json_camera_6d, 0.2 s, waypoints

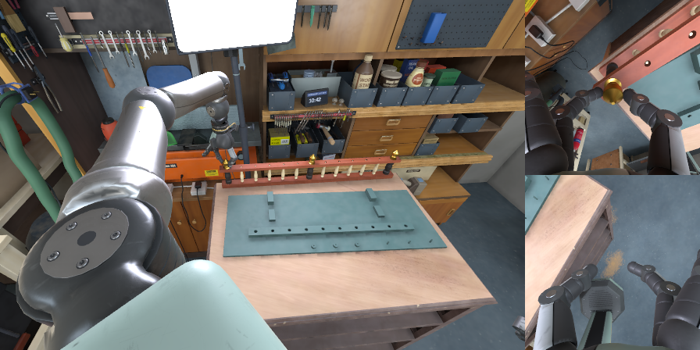R 493 303 388, 33 48 81, 66 50 -56, 40, tips 0 -30 145, 23 102 129, 0 28 147, -23 103 129. L -148 -52 908, 0 74 67, 81 39 -44, 26, tips 0 23 144, 23 -100 132, 0 -20 146, -23 -99 132. Base. Head 48 42. Camera 706, 0 -74 -67
{"right": {"position": [0.493, 0.303, 0.388], "rotation": [0.679, -0.718, 0.153, 0.658, 0.503, -0.560], "gripper": 0.040, "thumb": [0.000, -0.030, 0.145], "index": [0.023, 0.102, 0.129], "middle": [0.000, 0.028, 0.147], "ring": [-0.023, 0.103, 0.129]}, "left": {"position": [-0.148, -0.052, 0.908], "rotation": [0.585, -0.546, 0.599, 0.811, 0.390, -0.436], "gripper": 0.026, "thumb": [0.000, 0.023, 0.144], "index": [0.023, -0.100, 0.132], "middle": [0.000, -0.020, 0.146], "ring": [-0.023, -0.099, 0.132]}, "base": [0.000, 0.000, 0.000], "head": [0.837, 0.734]}

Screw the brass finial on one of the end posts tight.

{"right": {"position": [0.493, 0.303, 0.388], "rotation": [0.679, -0.718, 0.153, 0.658, 0.503, -0.560], "gripper": 0.040, "thumb": [0.000, -0.029, 0.145], "index": [0.023, 0.103, 0.129], "middle": [0.000, 0.029, 0.147], "ring": [-0.023, 0.103, 0.129]}, "left": {"position": [-0.148, -0.052, 0.908], "rotation": [0.613, -0.531, 0.584, 0.790, 0.409, -0.458], "gripper": 0.009, "thumb": [0.000, 0.019, 0.144], "index": [0.023, -0.102, 0.129], "middle": [0.000, -0.016, 0.146], "ring": [-0.023, -0.103, 0.129]}, "base": [0.000, 0.000, 0.000], "head": [0.837, 0.734]}
